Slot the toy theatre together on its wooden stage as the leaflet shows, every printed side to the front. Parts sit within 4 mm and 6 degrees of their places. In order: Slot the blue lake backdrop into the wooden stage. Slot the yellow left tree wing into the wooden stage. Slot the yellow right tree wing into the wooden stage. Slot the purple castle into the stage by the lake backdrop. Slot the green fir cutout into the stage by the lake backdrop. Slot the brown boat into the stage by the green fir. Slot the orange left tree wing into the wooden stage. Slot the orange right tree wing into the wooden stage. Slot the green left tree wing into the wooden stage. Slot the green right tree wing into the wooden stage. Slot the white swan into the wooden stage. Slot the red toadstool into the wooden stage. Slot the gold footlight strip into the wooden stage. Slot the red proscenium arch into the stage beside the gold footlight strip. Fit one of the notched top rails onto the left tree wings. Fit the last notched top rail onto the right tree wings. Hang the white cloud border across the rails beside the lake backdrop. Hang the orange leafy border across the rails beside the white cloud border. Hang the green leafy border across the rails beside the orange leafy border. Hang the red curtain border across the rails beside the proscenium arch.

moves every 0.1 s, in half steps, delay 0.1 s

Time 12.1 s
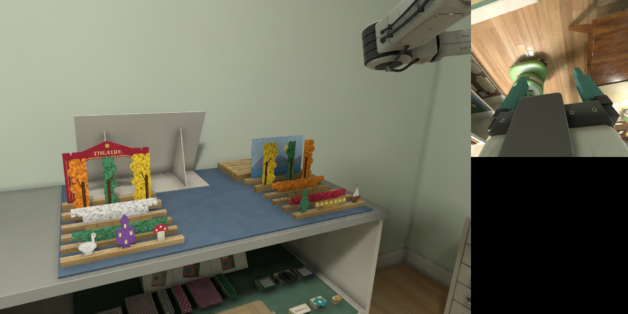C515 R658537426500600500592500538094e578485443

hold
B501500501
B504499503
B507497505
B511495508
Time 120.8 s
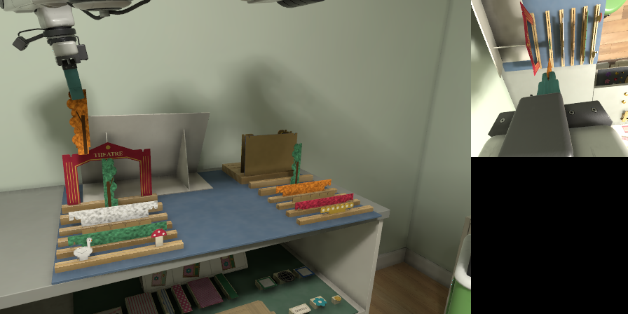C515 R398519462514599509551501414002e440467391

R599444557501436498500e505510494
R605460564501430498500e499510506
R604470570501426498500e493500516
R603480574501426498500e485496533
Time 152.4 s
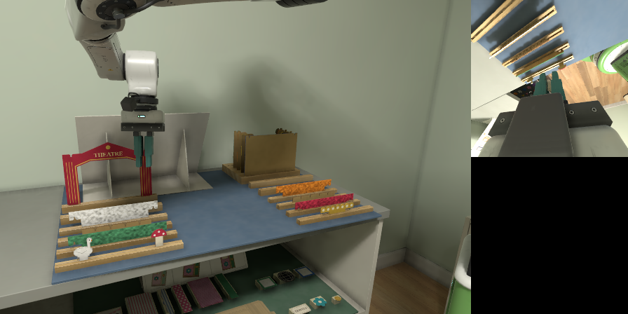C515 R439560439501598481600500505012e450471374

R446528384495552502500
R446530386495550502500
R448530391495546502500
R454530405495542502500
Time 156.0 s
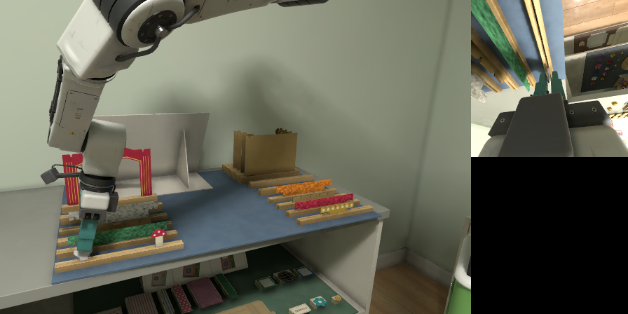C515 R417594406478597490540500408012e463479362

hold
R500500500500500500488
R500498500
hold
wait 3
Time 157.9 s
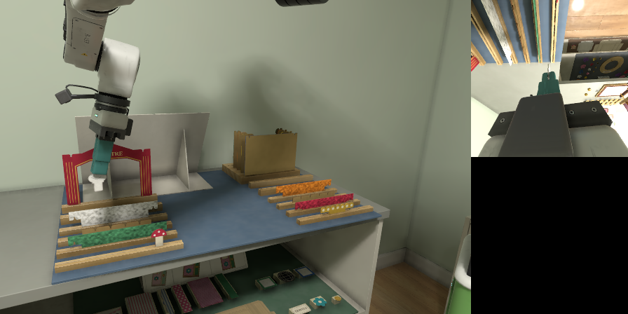C515 R425554418480597486560501420002e466463356

R567456600500446500500
R569466605498444499500
R569474605498444499500
R571482606500444500500e435536607
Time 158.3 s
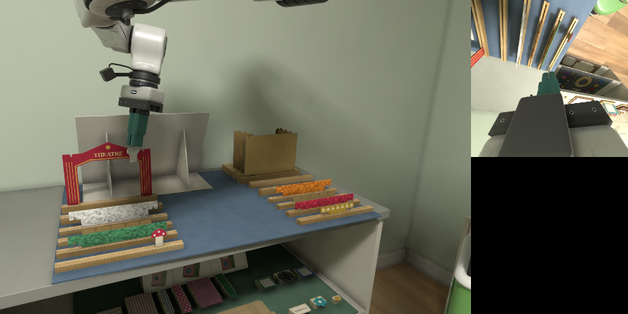C515 R439545439487597479586500449002e455471368

R571488606500444500500e433508617
R570492608501442498500e437490627
R570494608501442498500e451500625
R573494607500442500500e462500625
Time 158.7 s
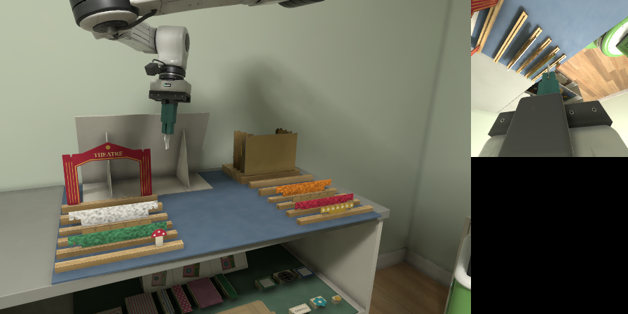C515 R456542465498597475600500493002e439474400

R573496607502442501500e475508620
R570496608502442501500e490526616
R572494609503442499500e501538610
R572494609503444499500e509536607
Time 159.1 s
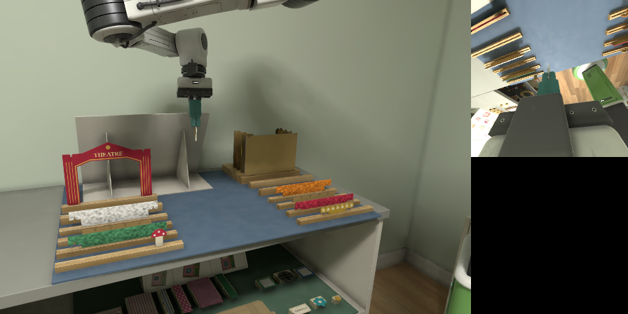C515 R469541485507597476595500530002e435477419

R570494608500444500500e515532605
R569494610500442500500e522528604
R571494610502442501500e526524599
R569496610502442501500e530518594
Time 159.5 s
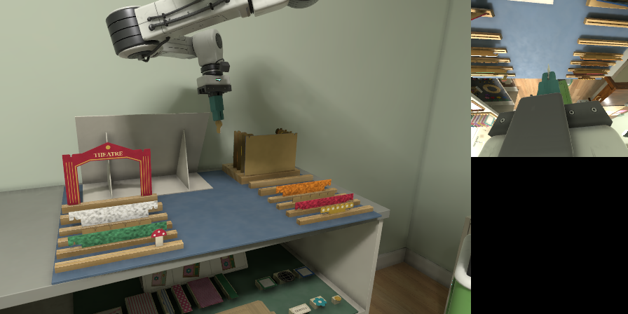C515 R487540511517597481571501570002e440484448

R569496610502442501500e536516592
R569494611502442501500e539512590
R569498611502444501500e542508587
R566502612504444502500e548506585
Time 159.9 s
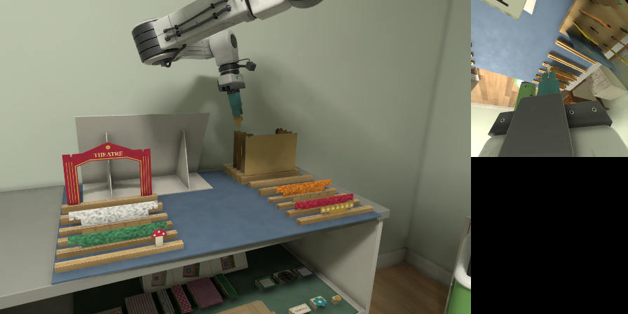C515 R500539531523597488541501591002e446487463

R566506612504442502500e556514580
R567512611503442499500
R565524610503444499500
R561536608504446502500
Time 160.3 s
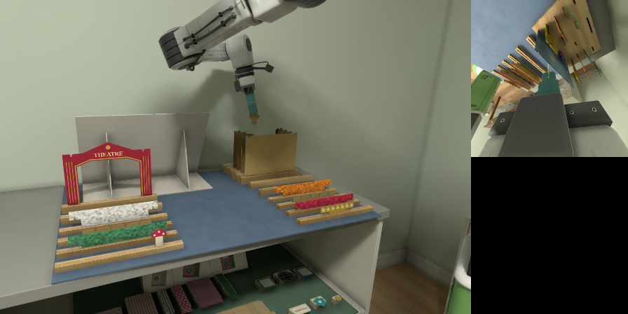C515 R514541554525597498501501600002e458489481

R556552601504448502500
R552568591504454502500e574514555
R539590570502464501500e568522539
R524606550504474502500e563534526
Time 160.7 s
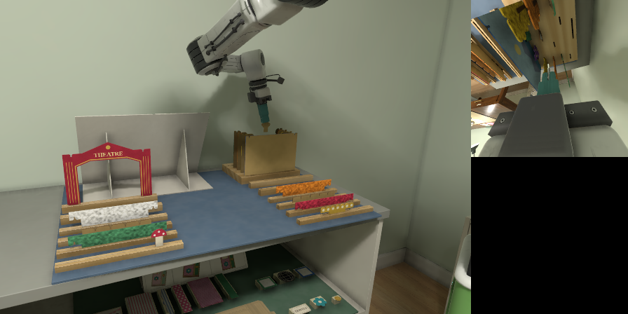C515 R528556576524597508464501593002e478493497

R510614526504486502500e551542507
R500608511e542540499
R495582502e528530497
R496552500502500501500
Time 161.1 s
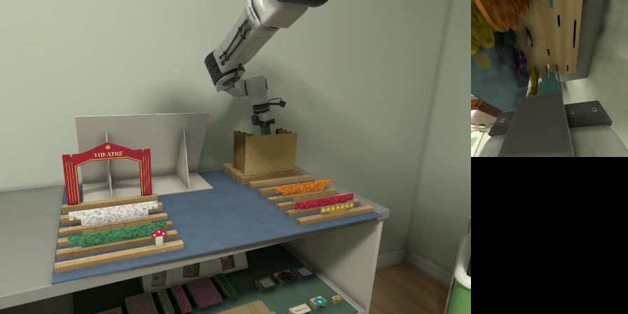C515 R529578579523597510458501591002e488501498

R497524501
R498512499
hold
hold
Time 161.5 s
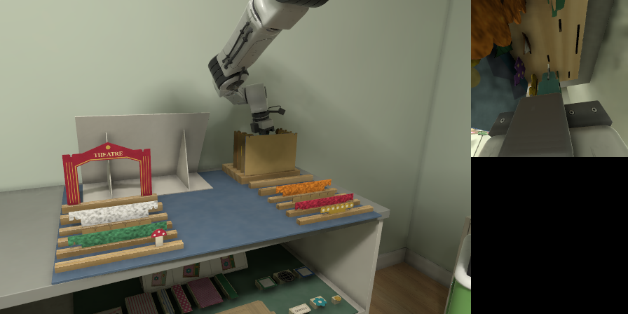C515 R529581579523597510458500591002e489502498

hold
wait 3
R497508501
R497518501
R498522499
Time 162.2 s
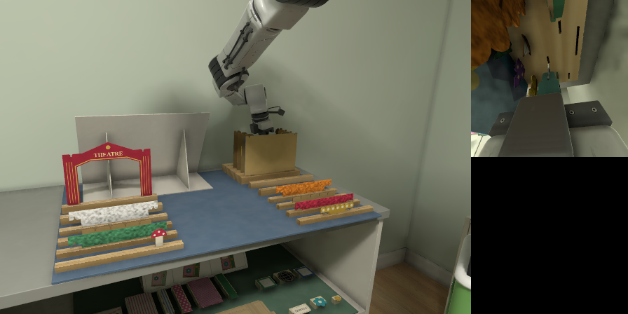C515 R529583580523597510458500591002e490503498

R500520500
R500516500
R503514499
R500516500
